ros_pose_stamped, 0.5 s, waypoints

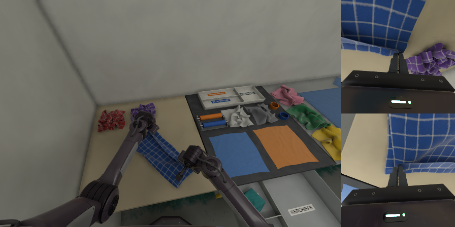R 411 -91 844, 21 -3 -98, 55 83 9, 2. L 632 119 844, 34 -3 -94, 53 83 17, 2. Base. Head 0 49. Camera 133 0 1565, 66 0 -75, 0 -100 0
right_pose: {position: {x: 0.4113, y: -0.0912, z: 0.8435}, orientation: {x: 0.293, y: 0.950, z: 0.017, w: 0.104}}
right_gripper: {position: 0.0021}
left_pose: {position: {x: 0.6319, y: 0.1193, z: 0.8436}, orientation: {x: 0.288, y: 0.942, z: 0.037, w: 0.169}}
left_gripper: {position: 0.0017}
base: {forward: 0.0000, left: 0.0000, turn_left: 0.000}
head: {pan: 0.001, tilt: 0.849}

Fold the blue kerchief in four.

right_pose: {position: {x: 0.4107, y: -0.0913, z: 0.8321}, orientation: {x: 0.293, y: 0.950, z: 0.018, w: 0.104}}
right_gripper: {position: 0.0031}
left_pose: {position: {x: 0.6377, y: 0.1131, z: 0.8318}, orientation: {x: 0.289, y: 0.942, z: 0.037, w: 0.170}}
left_gripper: {position: 0.0029}
